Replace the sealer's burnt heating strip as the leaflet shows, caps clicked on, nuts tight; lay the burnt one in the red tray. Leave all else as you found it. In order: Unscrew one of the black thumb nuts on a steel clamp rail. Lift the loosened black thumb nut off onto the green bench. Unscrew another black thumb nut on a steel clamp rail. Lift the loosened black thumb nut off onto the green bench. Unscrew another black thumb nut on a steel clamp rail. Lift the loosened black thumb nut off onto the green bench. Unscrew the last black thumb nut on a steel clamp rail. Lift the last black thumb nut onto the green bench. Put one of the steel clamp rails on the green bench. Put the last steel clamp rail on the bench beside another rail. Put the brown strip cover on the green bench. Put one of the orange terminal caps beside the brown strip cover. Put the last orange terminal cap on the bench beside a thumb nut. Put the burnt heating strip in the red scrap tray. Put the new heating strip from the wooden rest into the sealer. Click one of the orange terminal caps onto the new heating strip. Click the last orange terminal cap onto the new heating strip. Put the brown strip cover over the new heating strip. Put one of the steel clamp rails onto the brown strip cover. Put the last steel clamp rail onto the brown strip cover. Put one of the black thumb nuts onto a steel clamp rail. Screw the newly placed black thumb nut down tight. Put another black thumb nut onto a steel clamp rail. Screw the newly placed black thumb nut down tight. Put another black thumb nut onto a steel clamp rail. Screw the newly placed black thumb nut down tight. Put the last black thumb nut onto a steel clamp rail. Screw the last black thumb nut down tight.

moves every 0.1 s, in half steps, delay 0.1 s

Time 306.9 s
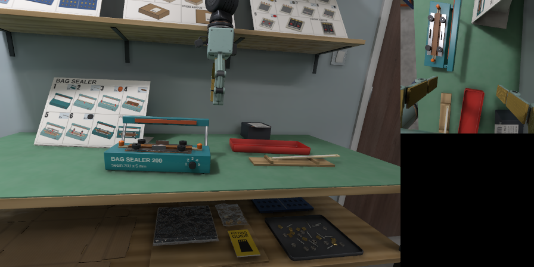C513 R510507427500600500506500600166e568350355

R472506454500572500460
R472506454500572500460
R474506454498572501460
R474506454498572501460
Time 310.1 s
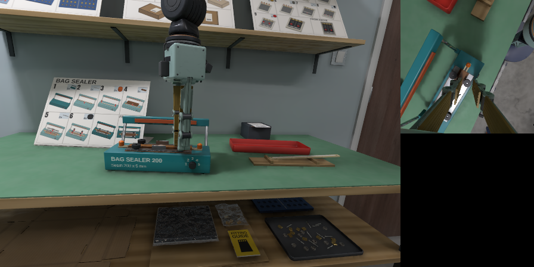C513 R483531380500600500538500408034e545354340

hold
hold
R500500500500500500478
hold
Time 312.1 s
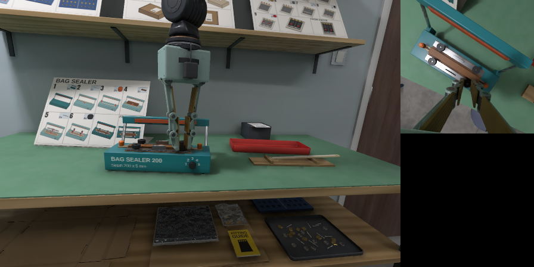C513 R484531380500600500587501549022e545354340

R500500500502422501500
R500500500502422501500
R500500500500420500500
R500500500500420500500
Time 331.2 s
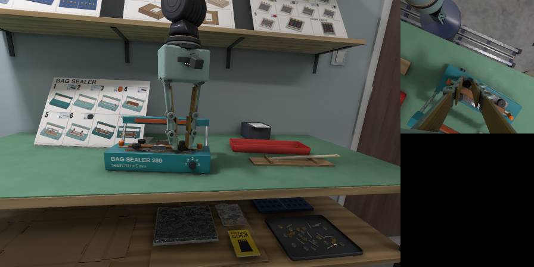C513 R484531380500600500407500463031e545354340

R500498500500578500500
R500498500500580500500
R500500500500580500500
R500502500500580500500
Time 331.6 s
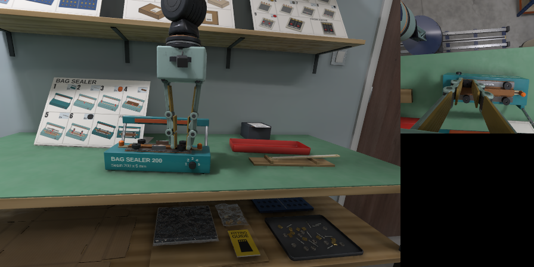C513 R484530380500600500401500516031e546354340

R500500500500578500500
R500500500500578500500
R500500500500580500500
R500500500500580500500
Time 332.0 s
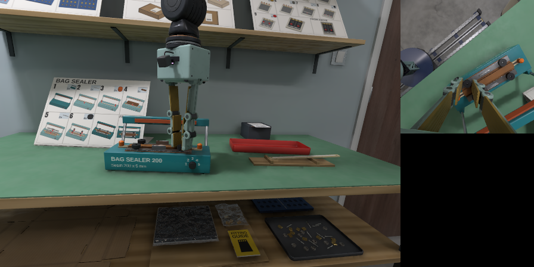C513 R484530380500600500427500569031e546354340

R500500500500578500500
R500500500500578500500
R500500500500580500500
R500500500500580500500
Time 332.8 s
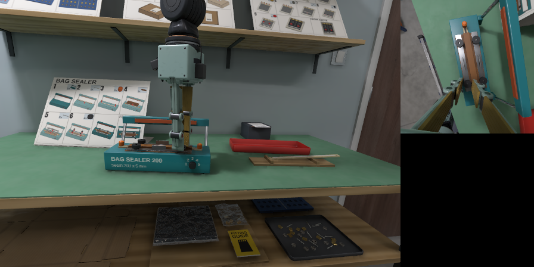C513 R483531380500600500539500592031e546354340

R500500500498580499500
R500500500500580500500
R500500500500578500500
R500500500500578500500
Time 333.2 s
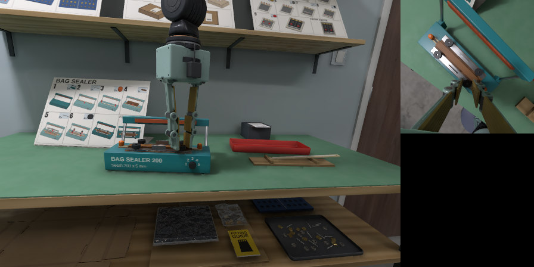C513 R484530380500600500584500554031e546354340

R500500500500580500500
R500500500500580500500
R499500502500578500500
R500500500500578500500
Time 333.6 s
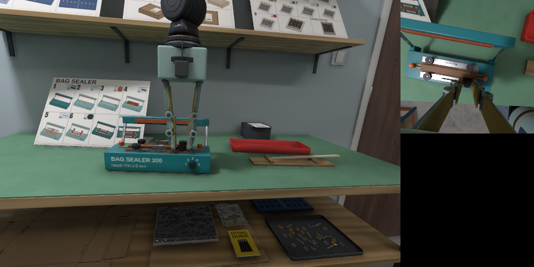C513 R483531380500600500600500496031e545354340

R500500500500580500500
R500500500500580500500
R500500500500580500500
R500500500499578502500
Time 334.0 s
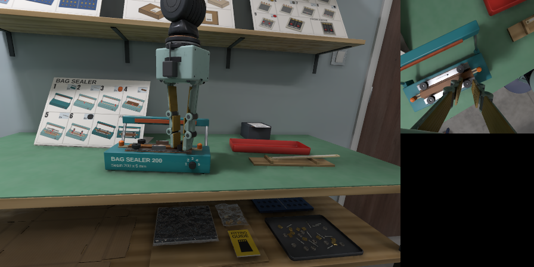C513 R484531380500600500580500440031e545354340

R500500500499576502500
R500498500500552500500
R500500500500520500500
hold
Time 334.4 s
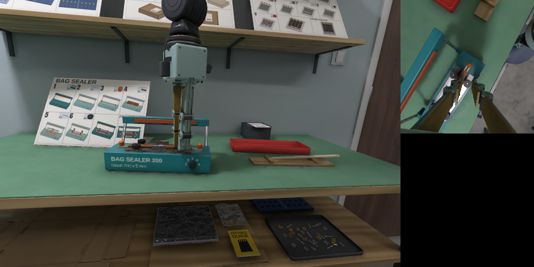C513 R484530380499600500540500408031e546354340

R500500500500500500500
hold
hold
R500500500500498500487
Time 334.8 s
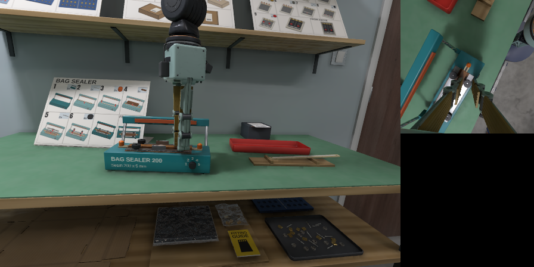C513 R483530380500600500538500407031e546354340

hold
R500500500500500500500
hold
hold
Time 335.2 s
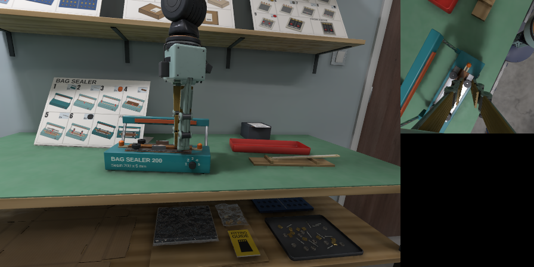C513 R483530380500600500539500408023e546354340

hold
R500500500500498500493
R500500500500474500504
R500500500500442500500
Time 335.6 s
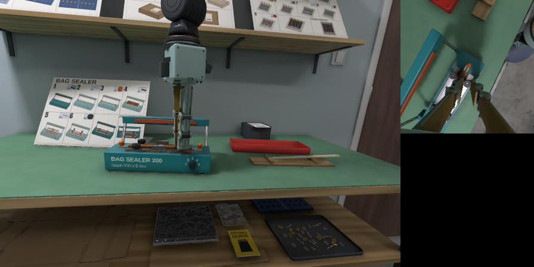C513 R483531380500600500541500409022e546354340

R500500500500424500500
R500500500500420500500
R500500500500420500500
R500500500500420500500
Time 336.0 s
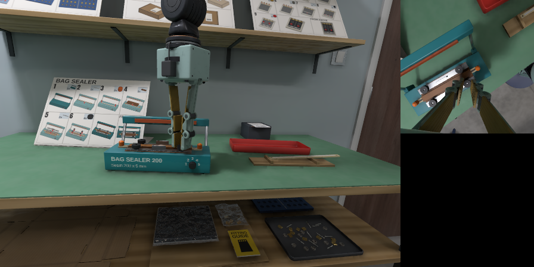C513 R483530380500600500583500445022e546354340

R500500500500420500500
R500500500502420501500
R500500500502420501500
R500500500500422500500
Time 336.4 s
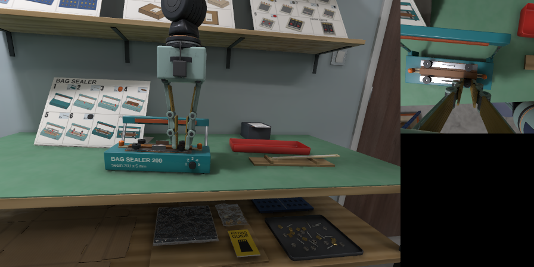C513 R484530380500600500600500503022e546354340

R500500500500422500500
R500500500500420500500
R500500500502420501500
R500500500500420500500
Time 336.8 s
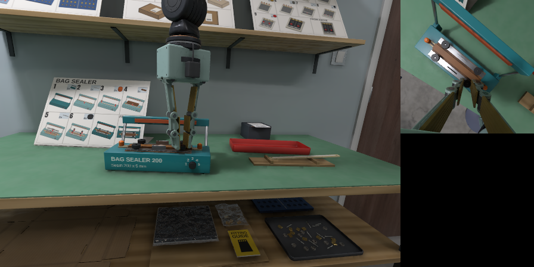C513 R484530380499600500581501559022e546354340

R500500500500420500500
R500500500500422500500
R500500500502422501500
R500500500502420501500
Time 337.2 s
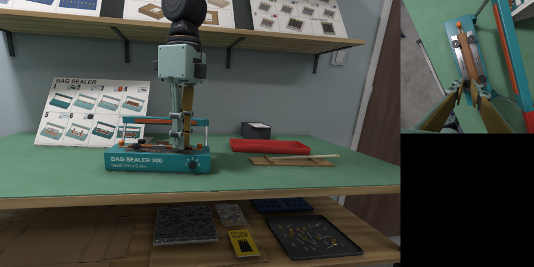C513 R484530380500600499534501594022e546354340

R500500500502420501500
R500500500501420498500
R500500500501420498500
R500500500500420500500
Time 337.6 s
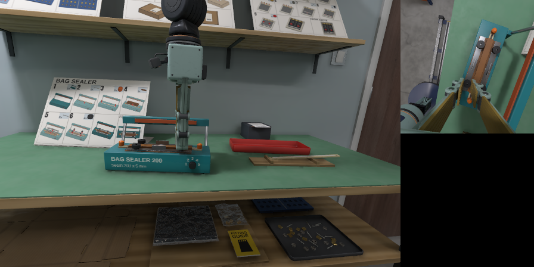C513 R484530380500600500474500596022e546354340

R500500500499422502500
R500500500502422501500
R500500500502420501500
R500500500502420501500
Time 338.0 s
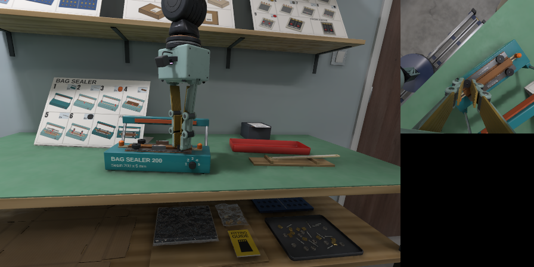C513 R484530380500600500424500565023e546354340

R500500500500420500500
R500498500500420500500
R500498500500422500500
R500496500500422500500
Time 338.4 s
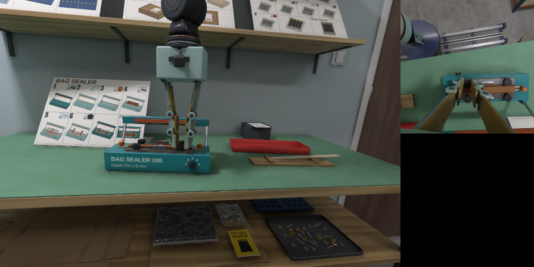C513 R484530380500600500400500510022e546354340

R500496500502420501500
R500494500500420500500
R500494500500420500500
R500492500500426500500
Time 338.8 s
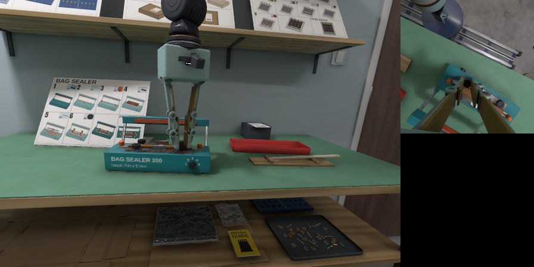C513 R483530380500600500413500451022e546354340

R500498500500454500500
hold
hold
hold
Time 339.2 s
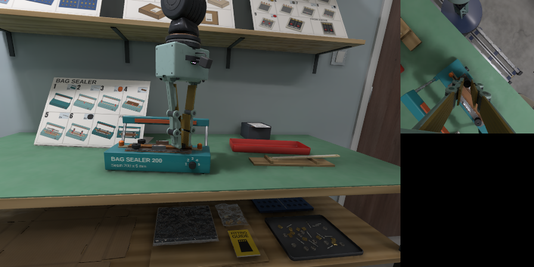C513 R483529380500600500429500429022e546353340

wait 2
R500484500
R499468498500506500500
R497464491500532500500
R490472484500560500500
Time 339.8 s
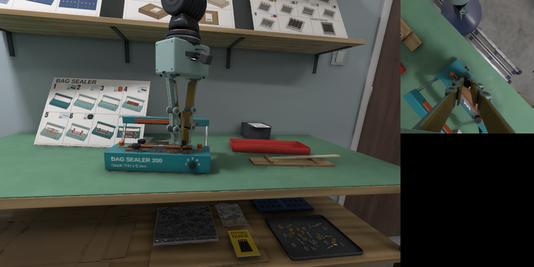C513 R483526380500600500428500430022e548352338

R487482475500572500500
R483494468498574499500
R481506465498576499500
R481512467498576499500
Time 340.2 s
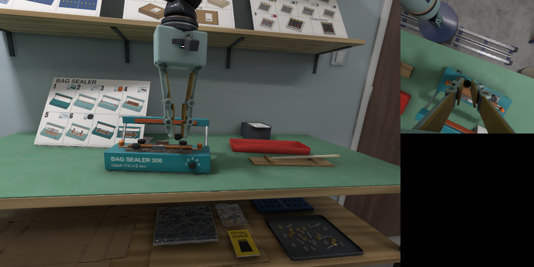C513 R481522375499600501404500474022e549350334

R483516468500576500500
R484520470499574502500
R483522472499574502500
R485524474498576501500
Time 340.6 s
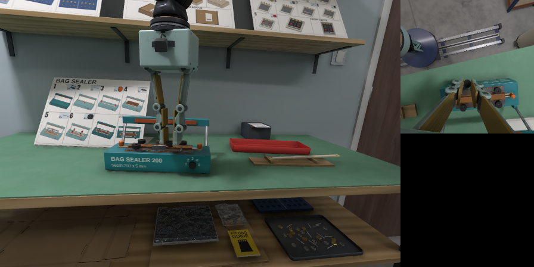C513 R477525368500600501405500530022e545351331

R487526475498576501500
R488528478499574502500
R487532479499576502500
R489534482499578502500
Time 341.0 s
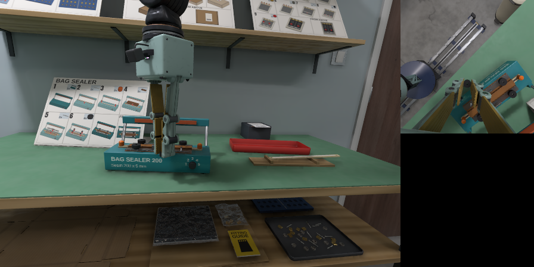C513 R474531363500600500436500577022e540354330

R492536485499578502500
R495538488499578502500
R496540493498570499500
R497540497500554500500
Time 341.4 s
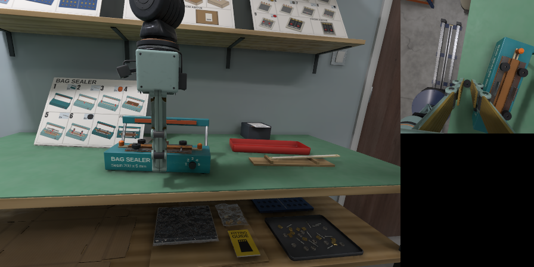C513 R472539359500600500490500600022e534358331

R498536499500536500500
R500526500499516502500
R502514501
hold
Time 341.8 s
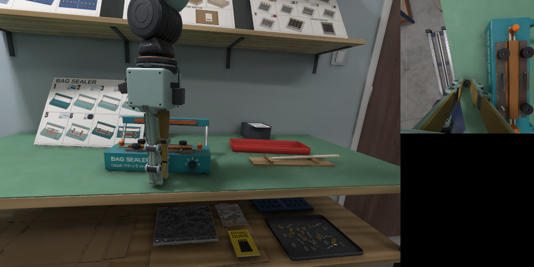C513 R472546359500600500519500598022e529362333

hold
hold
R500502500500500500510
hold
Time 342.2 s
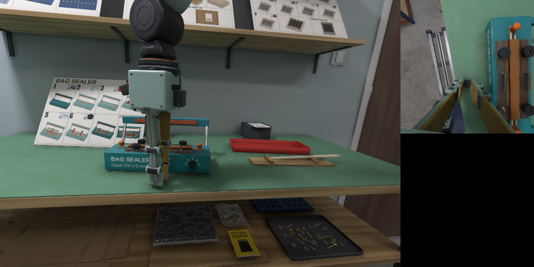C513 R472547359500600500519500598022e528362333

hold
hold
hold
hold
R500484500
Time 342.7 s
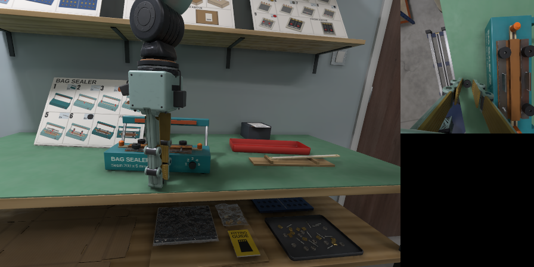C513 R472547359500600500519500598033e528362334

R500468500500504500500
R502458499500532500500
R503460497500562500500
R507460496500576500500
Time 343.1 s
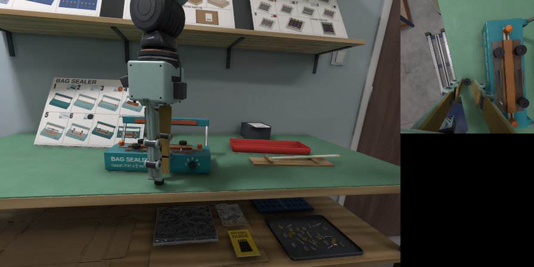C513 R472542359499600500529500596033e532359332

R511460499499578498500
R513462504498578499500
R514464510498578499500
R516466517500578500500
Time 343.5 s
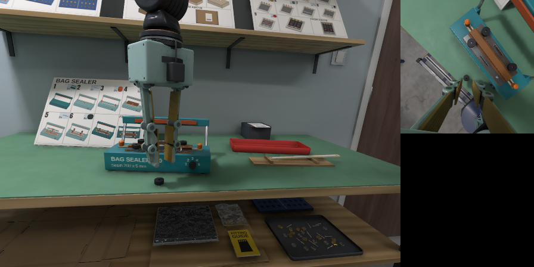C513 R474533359499600500577501564033e539354329

R513472525501578498500
R514476529499578498500
R512480535498578499500
R512482535500578500500
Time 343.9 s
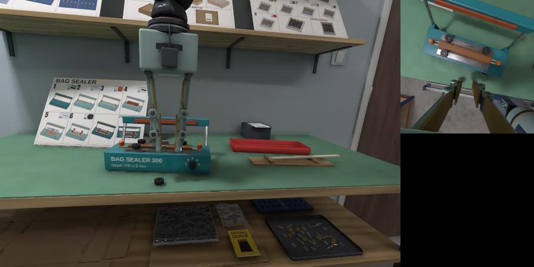C513 R477527364499600500599501510033e545351330

R510486536501578498500
R509488538501576498500
R509490540501576498500
R511490541500578500500
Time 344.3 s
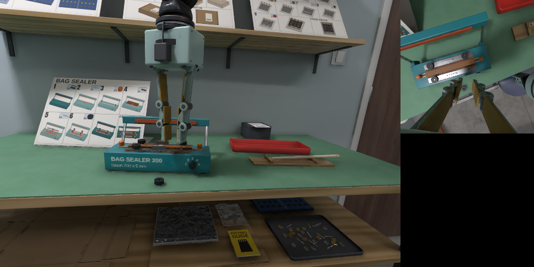C513 R479523372499600500588500453033e548350333

R509492540500578500500
R509494540502578499500
R507496540502576499500
R507496540502576499500
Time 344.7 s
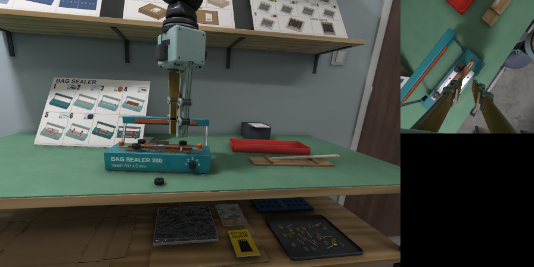C513 R481521380499600499547500412033e550351337

R508498542500578500500
R506502542500578500500
R507506540502574501500
R503512524502554499500
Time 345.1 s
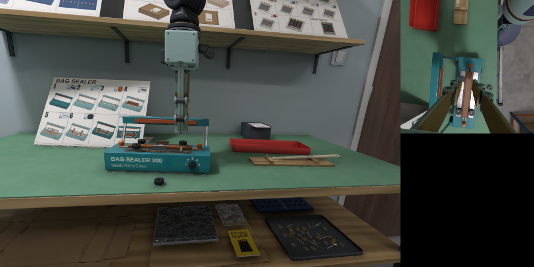C513 R483521389499600499490499401033e550352342

R503516511502532499500
R501512504502514499500
R501504502502504501500
hold
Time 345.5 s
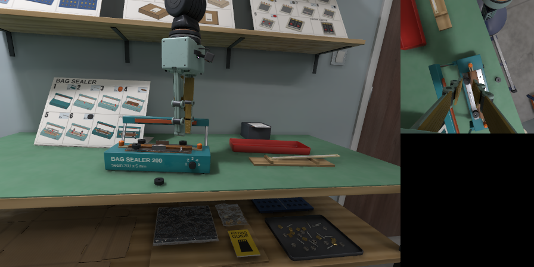C513 R484524393500600500462500408033e549354344

hold
hold
R500512500
R500524500
